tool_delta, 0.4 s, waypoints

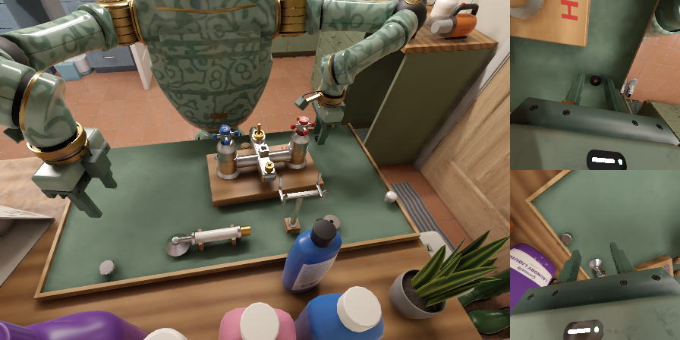R -271 402 270, 1 100 0, 7 0 100, 54. L 206 514 577, 0 100 0, -12 0 99, 37. Base. Camera 1440, 2 76 65, 100 -3 0

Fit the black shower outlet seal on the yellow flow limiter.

R500500500500500500500 L500501502500500500497 B500500500
